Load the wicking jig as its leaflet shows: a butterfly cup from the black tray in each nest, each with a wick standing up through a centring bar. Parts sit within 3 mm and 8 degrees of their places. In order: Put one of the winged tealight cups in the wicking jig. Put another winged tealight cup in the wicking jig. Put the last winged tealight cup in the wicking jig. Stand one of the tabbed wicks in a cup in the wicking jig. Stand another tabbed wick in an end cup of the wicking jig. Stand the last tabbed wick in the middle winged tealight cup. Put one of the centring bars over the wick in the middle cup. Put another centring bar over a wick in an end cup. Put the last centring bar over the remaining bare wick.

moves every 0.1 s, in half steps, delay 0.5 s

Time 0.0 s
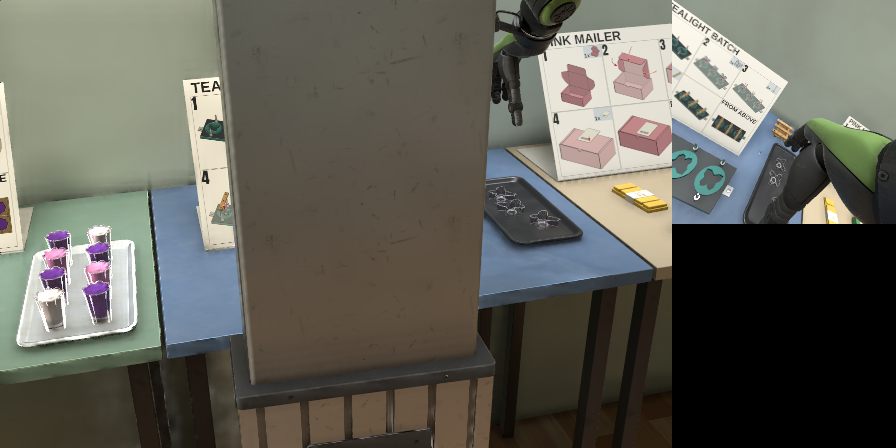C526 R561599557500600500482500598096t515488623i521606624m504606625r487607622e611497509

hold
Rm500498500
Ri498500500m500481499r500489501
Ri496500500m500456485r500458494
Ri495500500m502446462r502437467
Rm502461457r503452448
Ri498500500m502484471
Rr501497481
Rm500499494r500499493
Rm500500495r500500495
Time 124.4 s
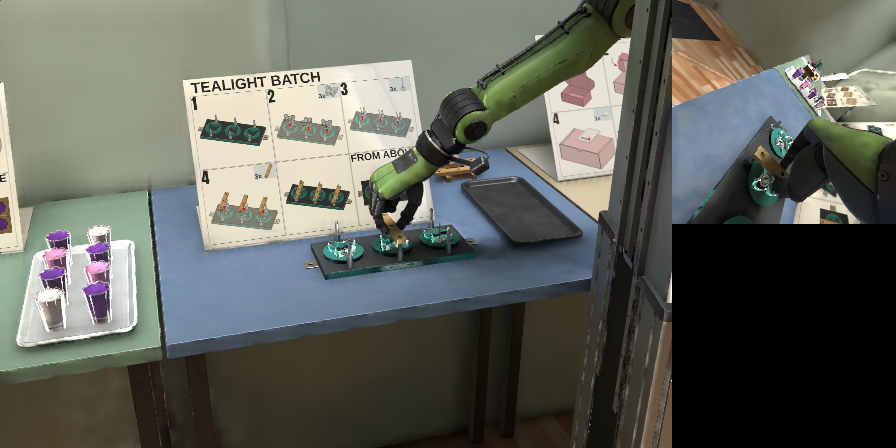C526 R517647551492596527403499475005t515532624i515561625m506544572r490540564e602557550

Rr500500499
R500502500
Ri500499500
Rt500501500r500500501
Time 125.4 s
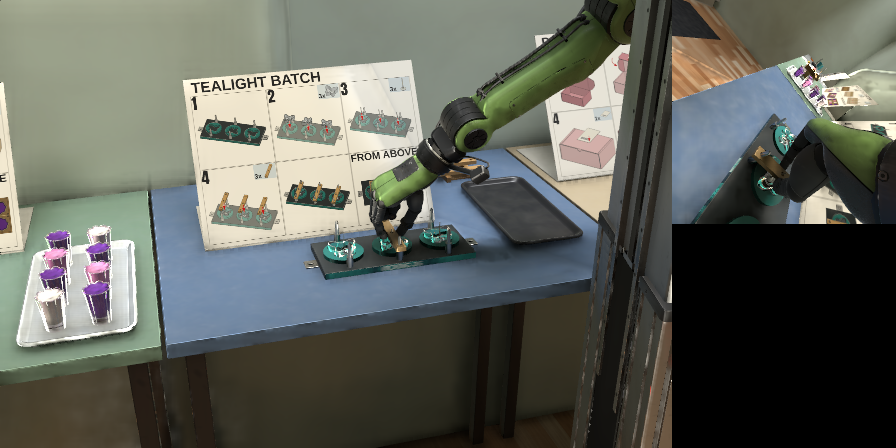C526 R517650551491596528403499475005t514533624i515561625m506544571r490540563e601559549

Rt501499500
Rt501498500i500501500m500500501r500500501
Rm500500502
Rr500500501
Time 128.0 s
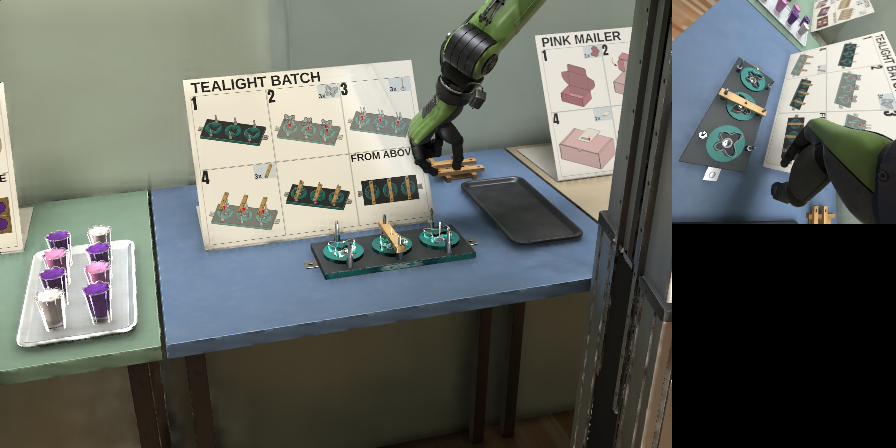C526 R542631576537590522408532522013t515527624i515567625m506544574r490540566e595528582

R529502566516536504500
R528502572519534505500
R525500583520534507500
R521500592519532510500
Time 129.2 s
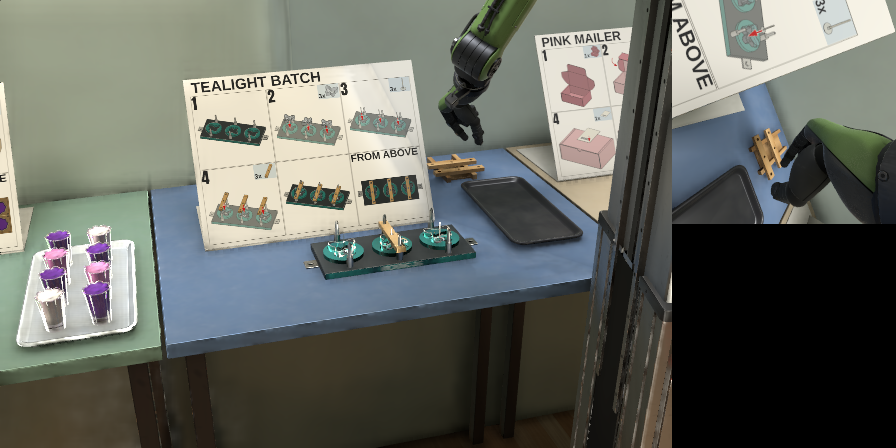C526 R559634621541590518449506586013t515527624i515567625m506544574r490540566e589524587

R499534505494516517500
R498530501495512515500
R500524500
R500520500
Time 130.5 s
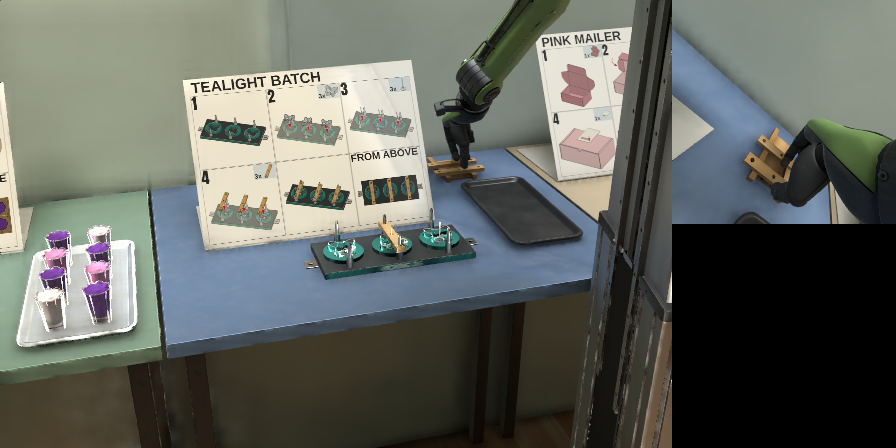C526 R556650632513599505476499597013t515527624i515567625m506544574r490540566e588542578

R498516501
R498520501
R498516501
R500512500500500500500
R500510500
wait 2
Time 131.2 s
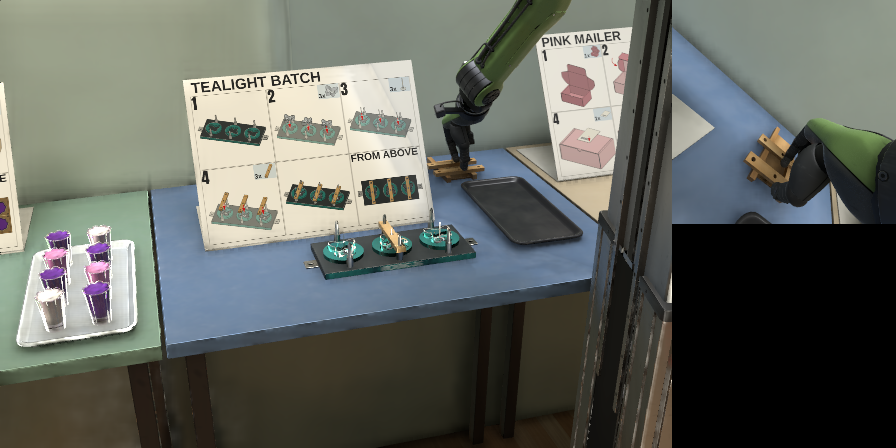C526 R556652632513599504476499597013t515527624i515567625m506544574r490540566e587544577

hold
Rt500504500i500497500
hold
Rt500504500i500497500
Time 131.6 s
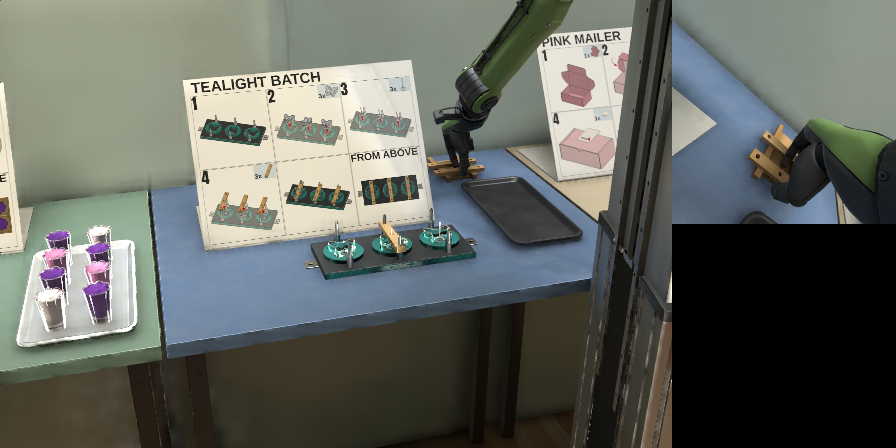C526 R556655633514599504476499597013t515527624i515567625m506544574r490540566e585548575

Rt500504500i500496500
hold
Rt500503500i500496500
Rt500500499i500499500
Rt500501500m500500499r500500499
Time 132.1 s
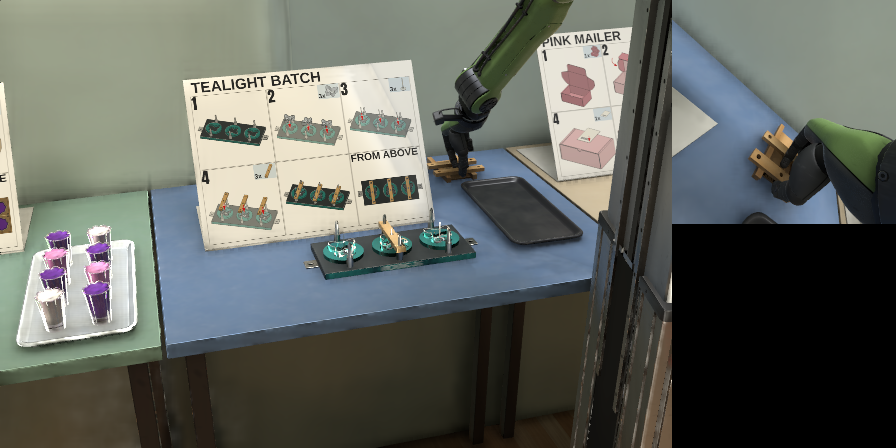C526 R556655633514599504476499597009t515530624i515565625m506544574r490540566e585548575

Rt500502499i500498499m500500498
Rt500503500r500500498
Rm500500498
hold
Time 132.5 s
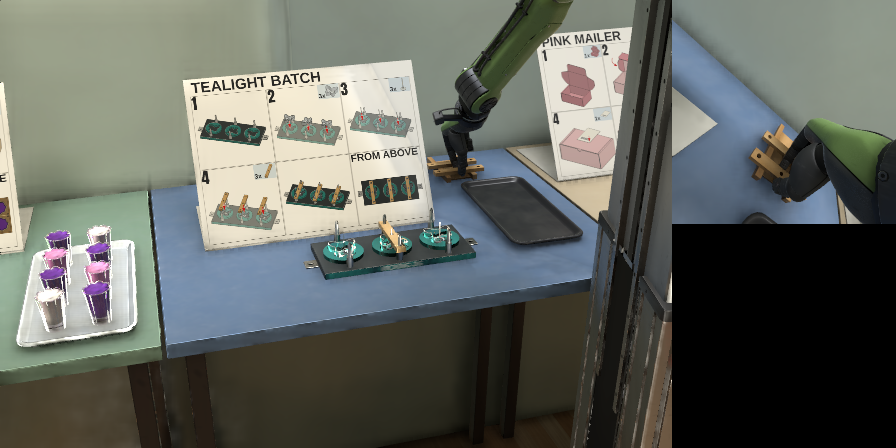C526 R556655633514599504476499597005t515533624i515561626m506544574r490540566e585548575

hold
hold
R500492500
R500482500
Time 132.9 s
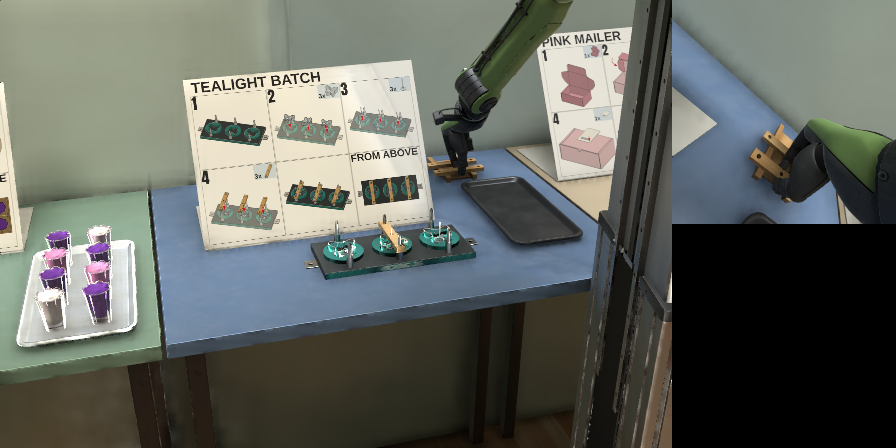C526 R556655633514599504476499597005t515533624i515561625m506544572r490540564e585548575

R500472500502498496500
R499466498503494494500
R496458498505488488500
R496450493506482483500
R494446482508478477500
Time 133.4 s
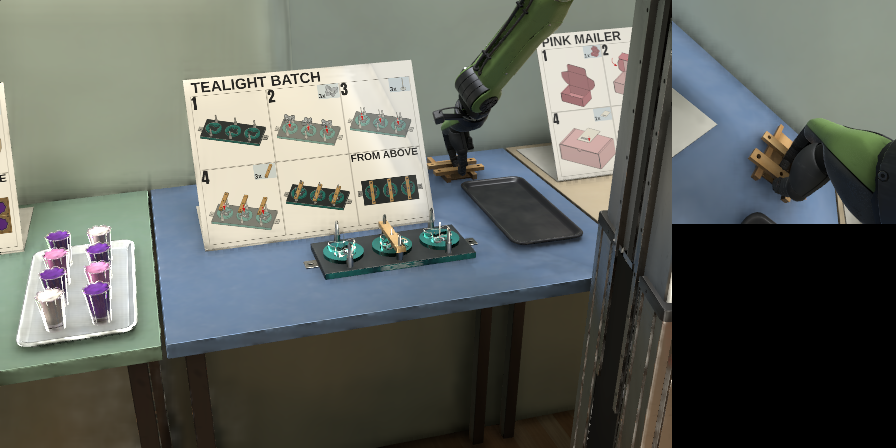C526 R556654633514599504476499597005t515533624i515561625m507544572r490540564e586547575

R496446465505474474500
R499452443502472471500
R501462423499472470500
R504474403494472474500
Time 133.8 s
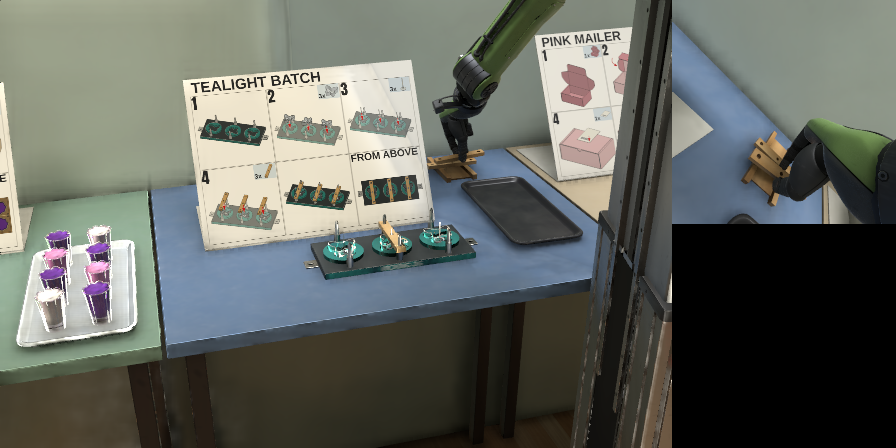C526 R556644633521597509468498595005t515533624i515561625m507544572r490540564e588537581

R503484390487472478500
R500492389483472482500
R494498395482470485500
R488502408481468488500
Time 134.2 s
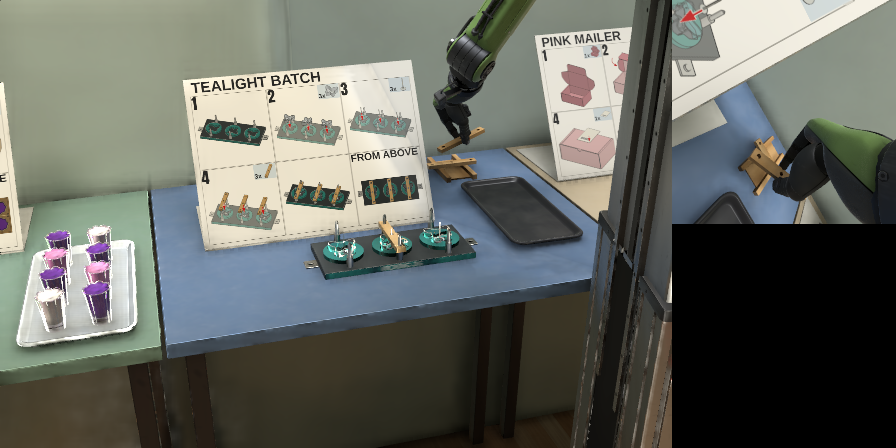C526 R555634623537591517451504587005t515533624i515561625m507544572r490540564e588525587

R485504419482466492500
R482504429481464495500
R482502437482464497500
R480500442483464498500
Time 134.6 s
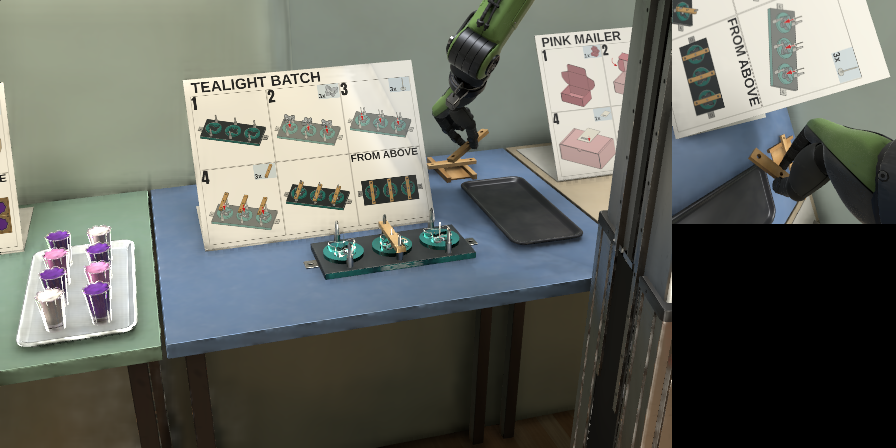C526 R555631601546587517435519573005t515533624i515561625m507544572r490540564e590523587

R480500447485464502500
R479500452484464505500
R477500453485464506500
R478502455485464506500
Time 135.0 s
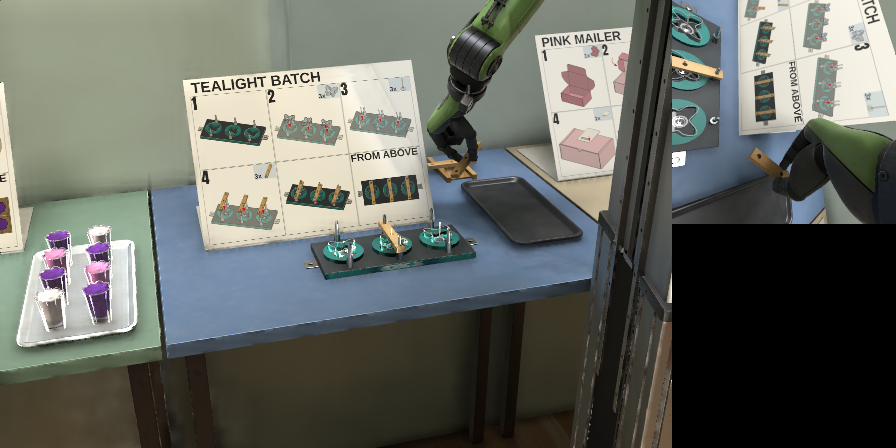C526 R551632586545587518420531552005t515533624i515561625m507544572r490540564e594525584

R480502454484464509500
R480502454484466512500
R480504454485466514500
R483510454485468518500
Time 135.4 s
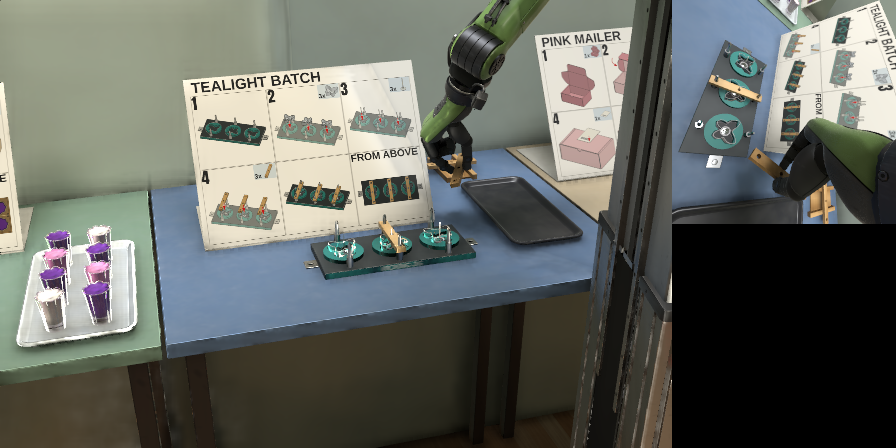C526 R546632577540590519410534529005t515533624i515561625m507544572r490540564e595526583

R485514458484472521500
R486518464486476524500
R490522471489482525500
R495528480491488521500
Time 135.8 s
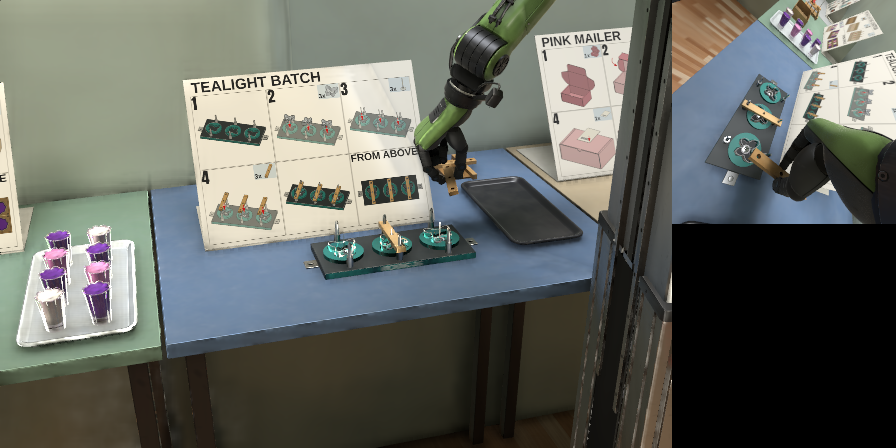C526 R542632567528594518404529502005t515533624i515561625m507544572r490540564e597527581

R502532487497494518500
R501530495500498512500
R501522497501500506500
R500512500
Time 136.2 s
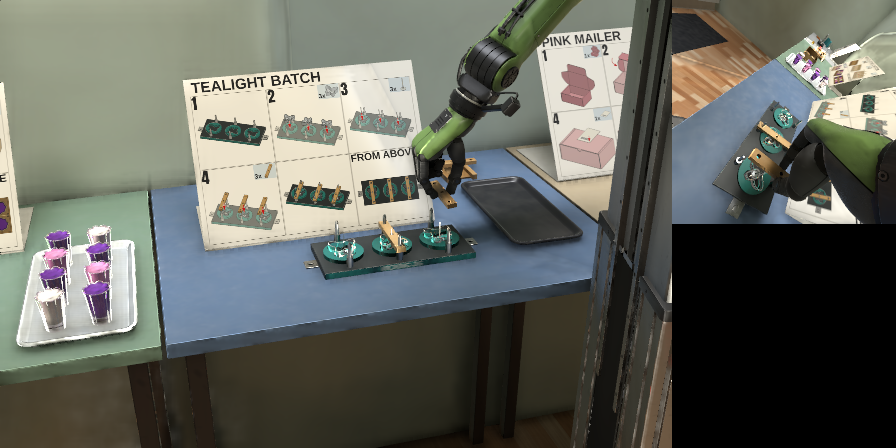C526 R538636559510599513403513480005t515533624i515561625m507544572r490540564e602530576

hold
R500500500500500500500
hold
hold
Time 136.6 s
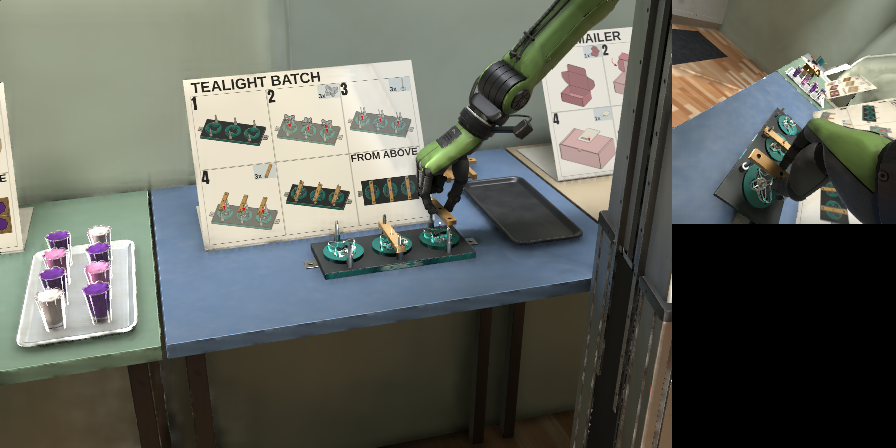C526 R537642556498599512403501476005t515533624i515561625m507544572r490540564e607538566

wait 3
R502504499502500499500
R502506499
R501508497503502501500
R499510498501502502500
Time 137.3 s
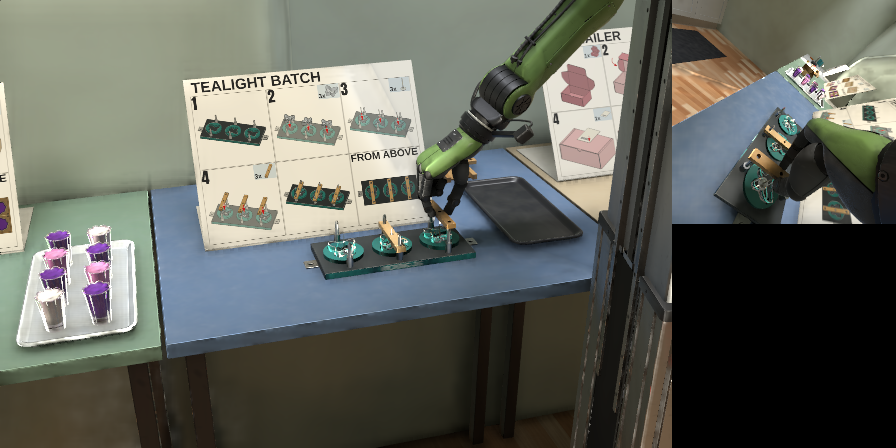C526 R537643556498599512403501476005t515533624i515561625m507544572r490540564e607539566

R500510500499500503500
R500506500
R500504500499500503500
hold
R500500500500500500500
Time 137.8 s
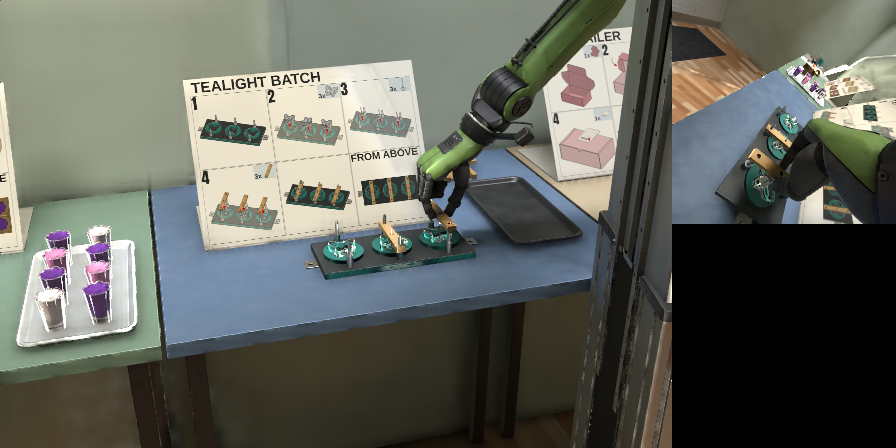C526 R537644556498599513403501477005t515533624i515561625m507544572r490540564e608540564

hold
hold
R502502499
R502506499501500502500
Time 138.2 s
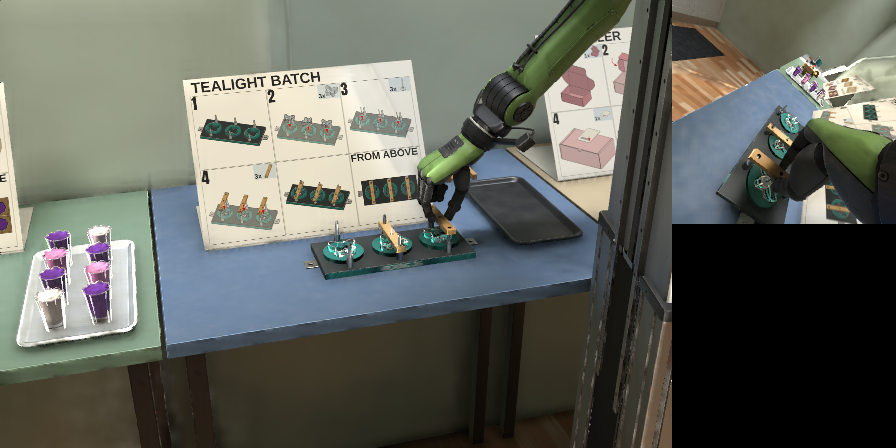C526 R537646556496599512403499477005t515533624i515561625m507544572r490540564e608541563

R500506500
R500506500501500502500
R500510500500500504500
R502514499500500504500
R502514499500500504500
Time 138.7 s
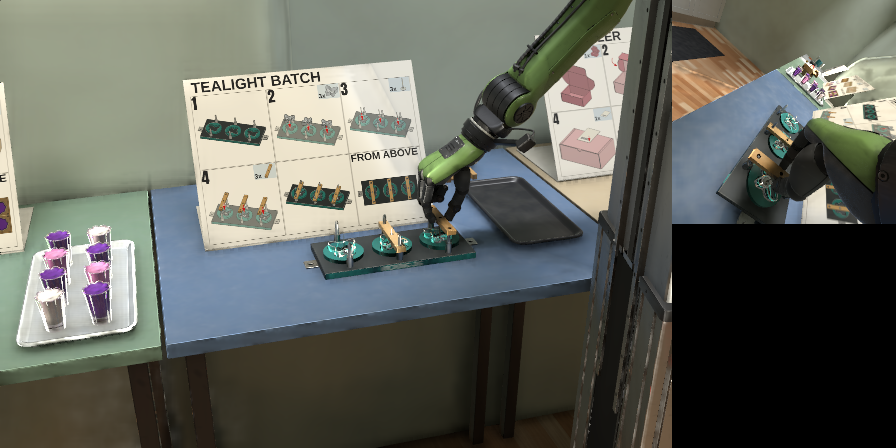C526 R538646556496599513403499477005t515533624i515561625m507544572r490540564e608541563

R502512499500500504500
hold
hold
hold
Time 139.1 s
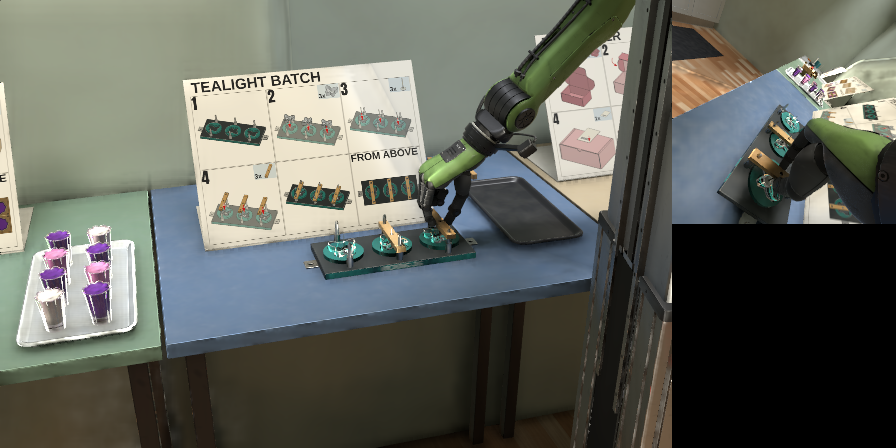C526 R537648556494599513403497477005t515533624i515561625m507544572r490540564e608543561

Rt500501500i500499500
Rt500501500i500501500
Rt500498500i500501500
Rt500497500i500503500
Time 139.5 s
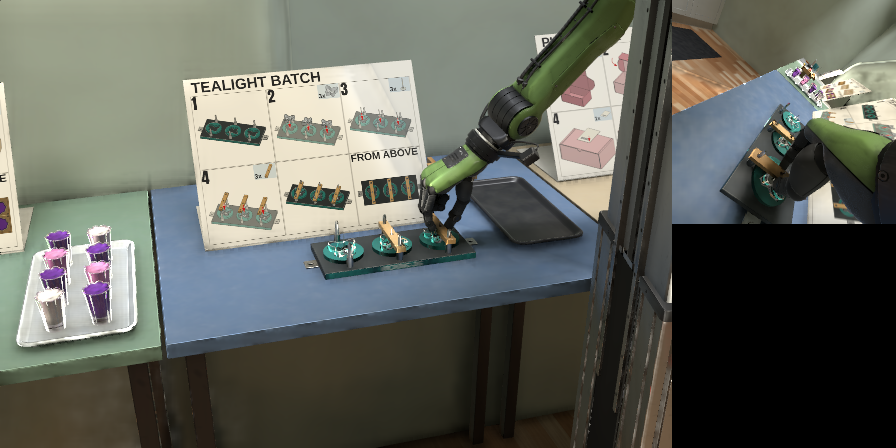C526 R538650556492599513403495477005t515533625i515562625m507544572r490540564e608545559

Rt500496500i500504500
Rt500495500
Rm500500501r500500501
Rm500500502r500500502
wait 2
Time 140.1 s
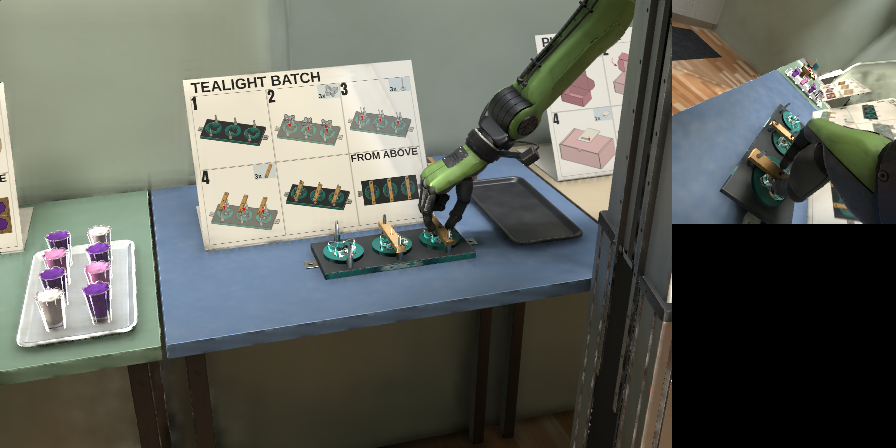C526 R538650556492599513403495477009t515530625i516565625m507544572r490540564e608545559

R500494500499500498500m500500501
R500486500
R498476501498498497500
R498472501495498496500
R498466501496498493500
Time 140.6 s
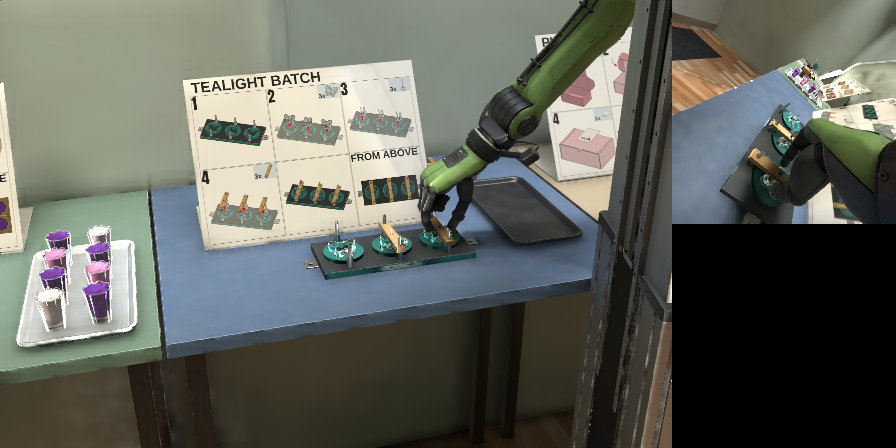C526 R538650556492599513403495477014t515527625i515567625m507544573r490540565e608545559

R498464501495498491500
R497470499496498493500
R499480498497498495500
hold
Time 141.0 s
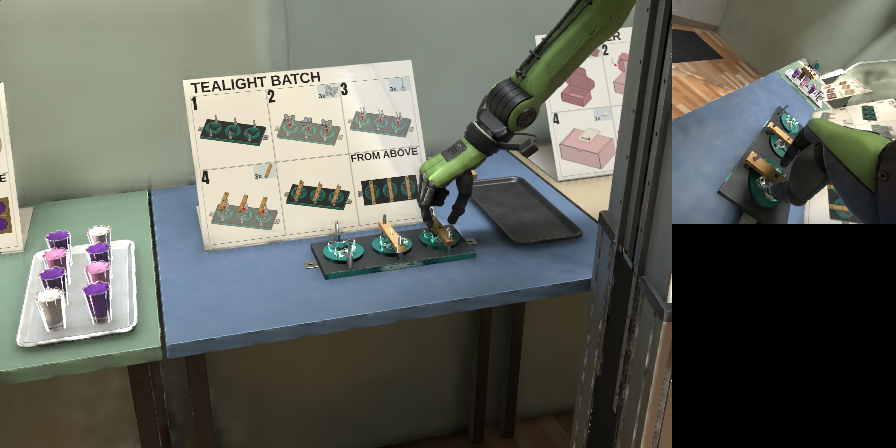C526 R537646556493599512403496476014t515527625i515567625m507544574r490540566e608542561

hold
R500500500
hold
hold
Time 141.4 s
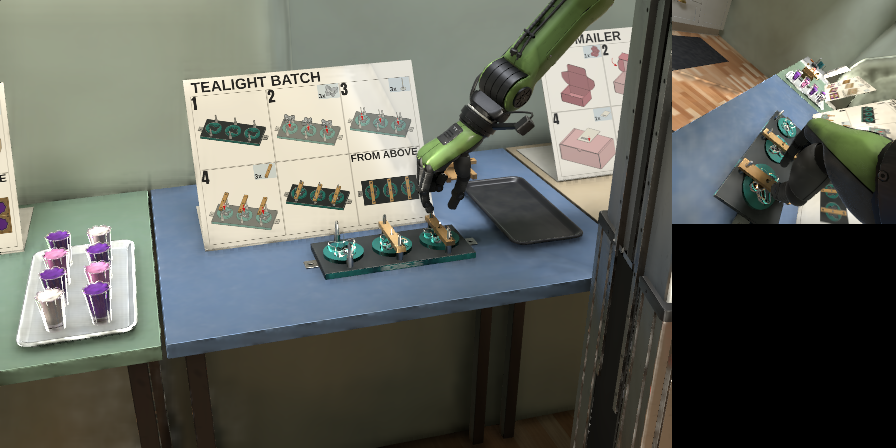C526 R537640556498600508403500475014t515527625i515567625m507544574r490540566e606535569

hold
hold
R498500501
hold
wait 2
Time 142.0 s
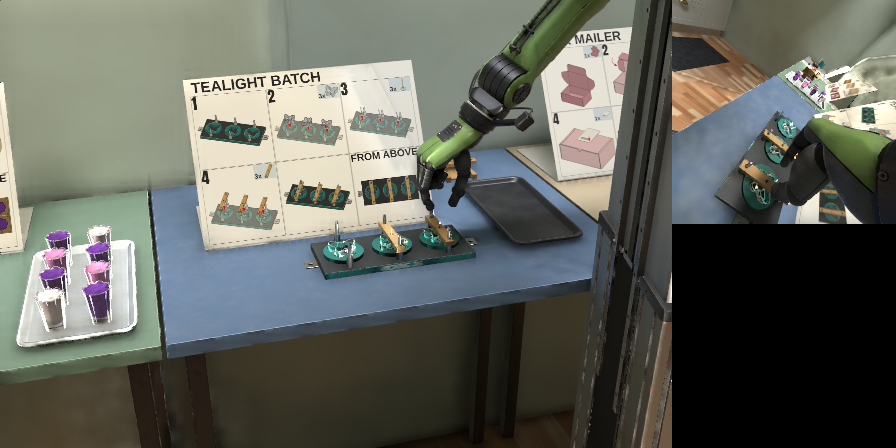C526 R538639556499600508403501474014t515527625i515567625m507544574r490540566e606534571

B500500505
B500500518
B500500537
B500500553
B500500563
B500500565
B500500559
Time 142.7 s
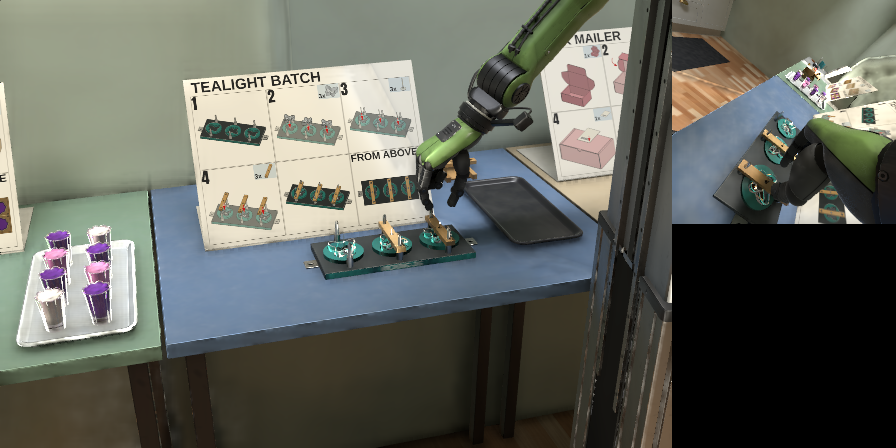C526 R537639556499600508404501474014t515527625i515567625m507544574r490540566e605534571

B500500547
B500500529
hold
hold
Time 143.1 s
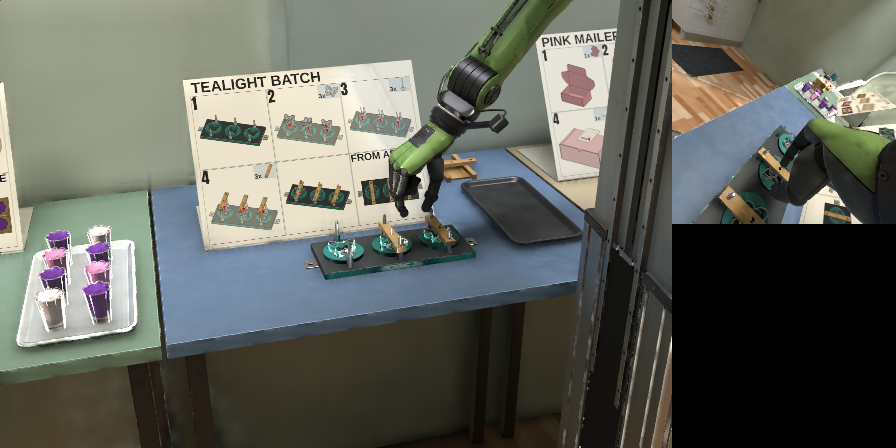C526 R524639550498600508409501459014t515527625i515567625m507544574r490540566e592534575

hold
hold
hold
hold
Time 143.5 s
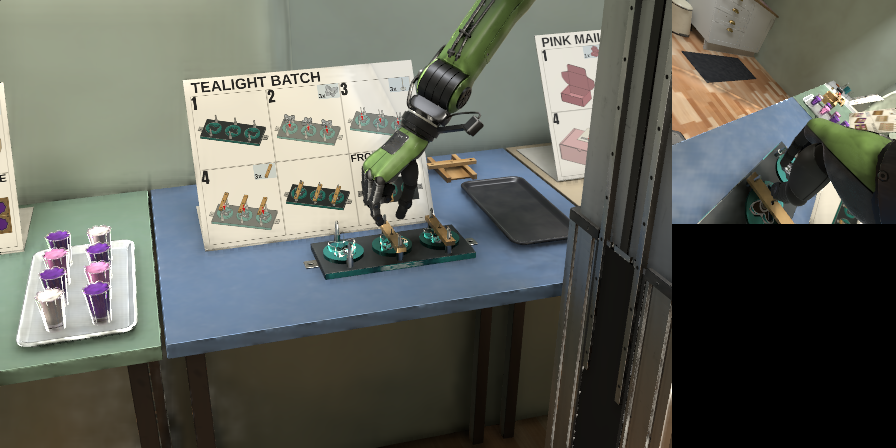C526 R515639544497600508414501449014t515527625i515567625m507544574r490540566e577534577

hold
hold
hold
R500498500497498502500
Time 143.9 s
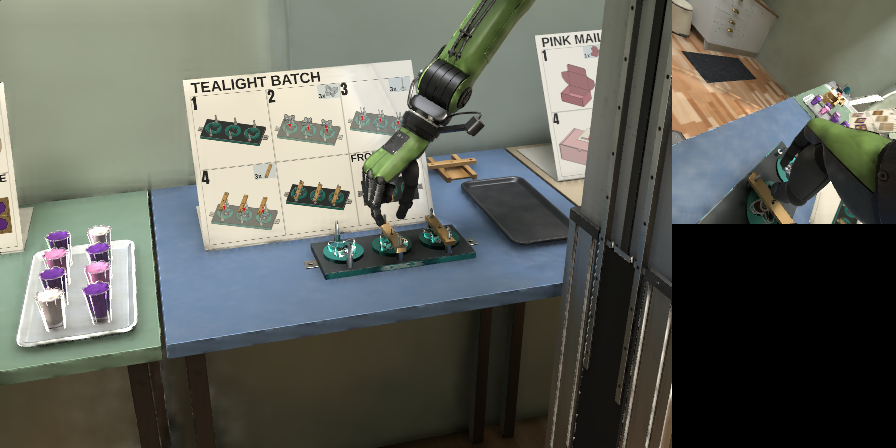C526 R515639544497600507414501449014t515527625i515567625m507544574r490540566e577534577

R500494500490496503500
R504490502485492506500
R507490508481490507500
R514488520475488508500
R521484532468488509500
R534486554465492507500
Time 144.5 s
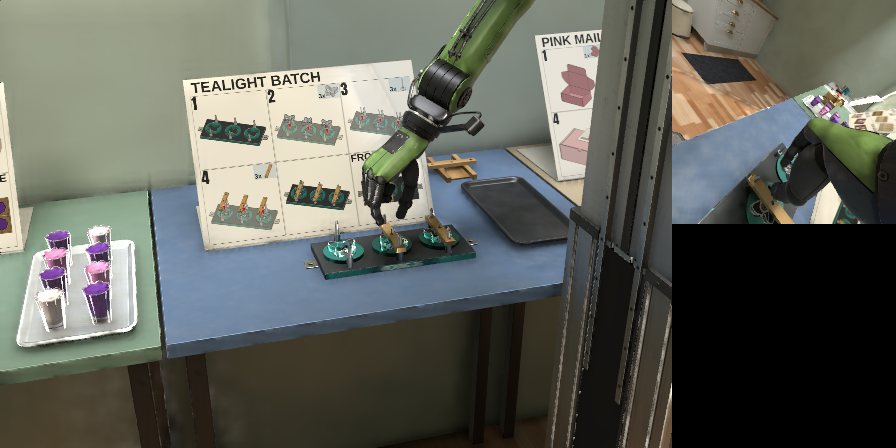C526 R515639544495600504415498448014t515527625i515567625m507544574r490540566e576533577

R549486576464500502500
R562488587468508498500
R572490588475514493500
R577494585482518489500
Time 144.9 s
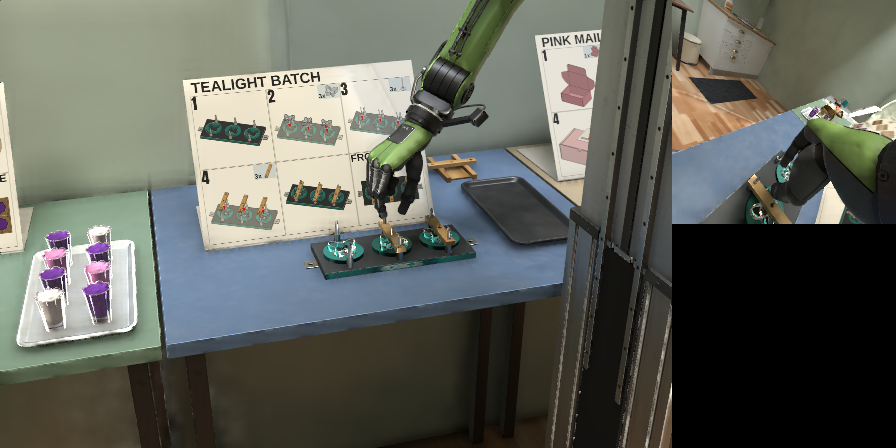C526 R517636546491599490419486443014t515527625i515567625m507544574r490540566e574530580

R580496581487520486500
R579496577492524482500
R578496575494526478500
R571498574498528476500
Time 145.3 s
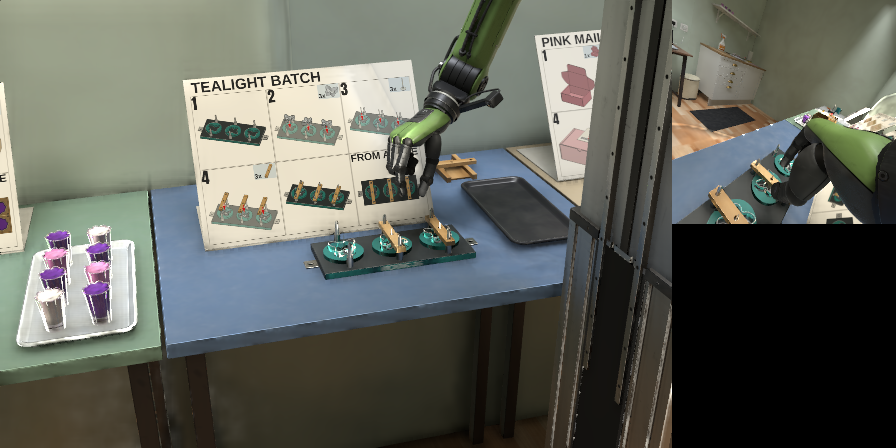C526 R527634561489594467418473449014t515527625i515567625m507544574r490540566e572528581

R562500570501528474500
R551500568503528473500
R543500565504528472500
R534500563505528474500
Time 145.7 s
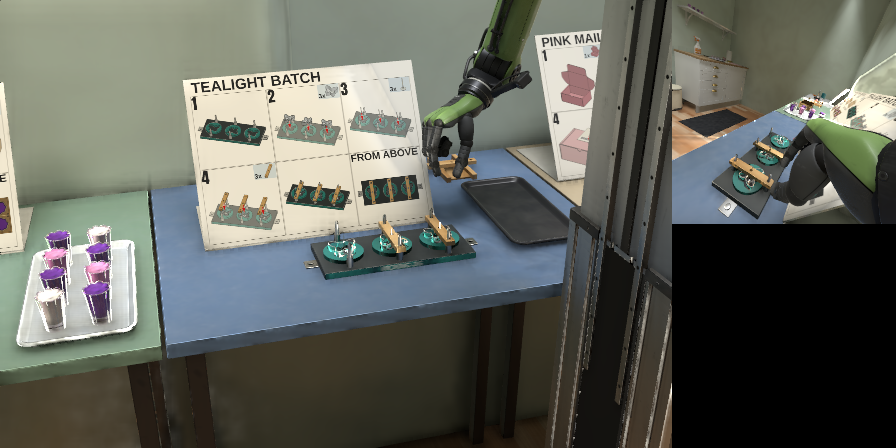C526 R544632577493591460409478465014t515527625i515567625m507544574r490540566e576530579

R527502563508528474500
R518502563509530476500
R512502565510530478500
R507502563511530480500
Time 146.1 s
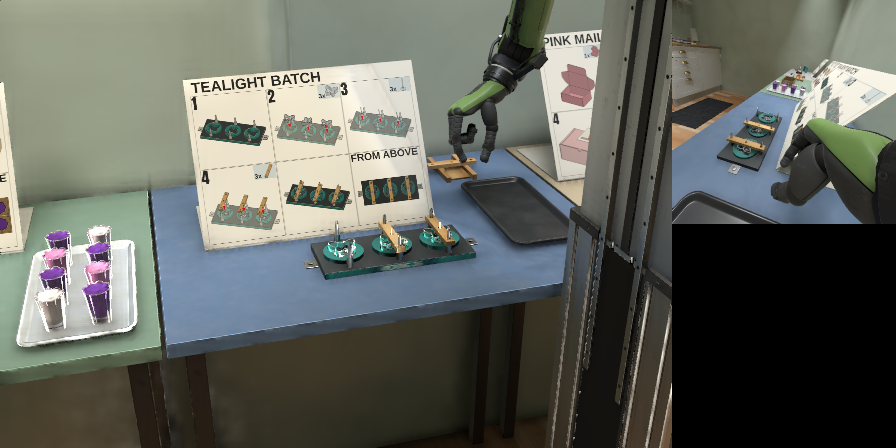C526 R557632592502592460401496484014t515527625i515567625m507544574r490540566e577531578

R500502563513530479500
R495504563514532480500
R492504562516532484500
R490504562517532485500
